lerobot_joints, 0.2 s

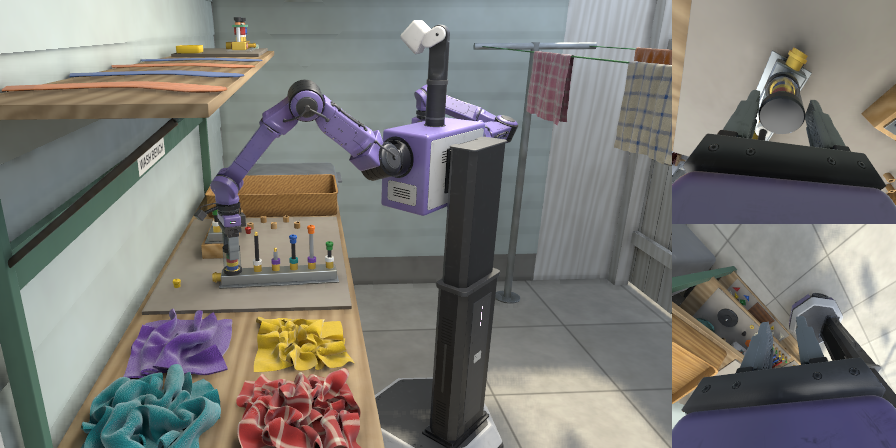R joints 141 94 59 117 42 140 43, 382 -430 272, 0 0 -100, -95 -32 0, 33. L joints 159 41 -37 100 -13 -46 -133, 361 583 114, 0 1 -100, 92 -40 0, 62. Torso joints 812. Base. Camera -924 1494 749, 64 -69 -33, -73 -68 0
{"right_j1.pos": 140.7, "right_j2.pos": 94.3, "right_j3.pos": 58.7, "right_j4.pos": 117.3, "right_j5.pos": 42.4, "right_j6.pos": 139.8, "right_j7.pos": 42.7, "right_grip.pos": 35, "left_j1.pos": 158.6, "left_j2.pos": 40.6, "left_j3.pos": -36.9, "left_j4.pos": 100.1, "left_j5.pos": -13.1, "left_j6.pos": -45.8, "left_j7.pos": -132.7, "left_grip.pos": 66, "t1.pos": 811.8, "forward.pos": 0.0, "left.pos": 0.0, "turn_left.pos": 0.0}

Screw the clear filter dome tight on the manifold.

{"right_j1.pos": 140.7, "right_j2.pos": 94.4, "right_j3.pos": 58.8, "right_j4.pos": 117.3, "right_j5.pos": 42.2, "right_j6.pos": 139.9, "right_j7.pos": 42.5, "right_grip.pos": 35, "left_j1.pos": 158.9, "left_j2.pos": 40.5, "left_j3.pos": -37.1, "left_j4.pos": 100.4, "left_j5.pos": -13.1, "left_j6.pos": -45.5, "left_j7.pos": -132.6, "left_grip.pos": 66, "t1.pos": 811.8, "forward.pos": 0.0, "left.pos": 0.0, "turn_left.pos": 0.0}
